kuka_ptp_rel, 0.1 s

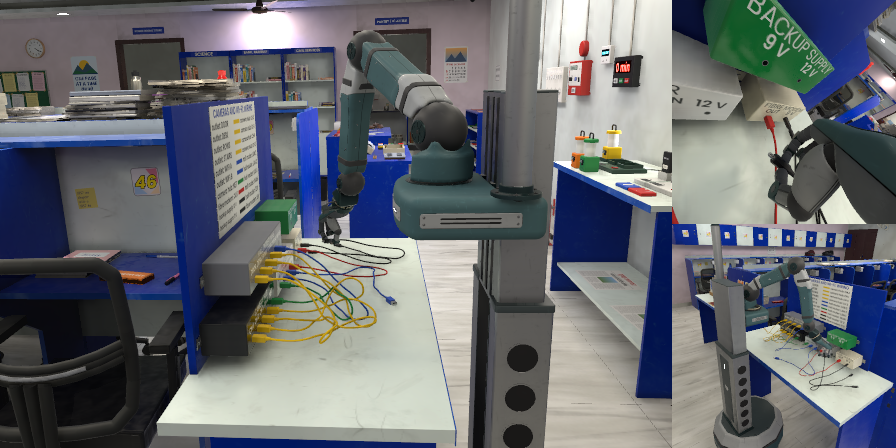R joints 59 53 117 -27 -5, 333 -428 79, -4 -4 -100, 58 -82 1, 1, tips 18 35 105, 20 57 108, 7 45 63. Torso joints 768. Base. Camera 189 1177 546, 8 -97 -24, -100 -7 -3

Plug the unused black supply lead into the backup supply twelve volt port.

PTP_REL {A1 -0.37, A2 2.78, A3 -1.19, A4 -1.62, A5 0.07}
GRIP(0.1)
